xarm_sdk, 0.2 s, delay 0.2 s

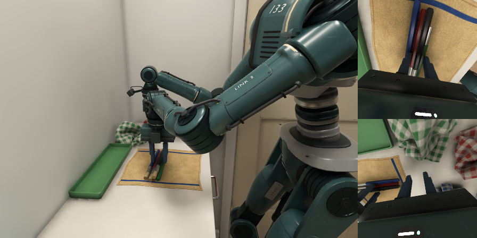R 501 -222 867, -1 0 -100, 9 -100 0, 30. L 436 -37 810, 0 1 -100, -100 0 0, 32. Base. Camera 278 697 1208, 11 -94 -32, -99 -12 0
right.set_servo_cartesian([500.6, -221.7, 866.7, 179.8, 0.7, 4.9])
right.set_gripper_position(232)
left.set_servo_cartesian([435.8, -37.5, 810.1, -179.9, 0.4, -90.1])
left.set_gripper_position(247)
base.move(0.0, 0.0, 0.0)

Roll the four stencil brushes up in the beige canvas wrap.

right.set_servo_cartesian([500.4, -220.8, 865.6, 179.8, 0.7, 4.9])
right.set_gripper_position(347)
left.set_servo_cartesian([437.8, -30.5, 828.3, -180.0, 0.4, -88.7])
left.set_gripper_position(347)
base.move(-0.1, 0.0, 0.0)
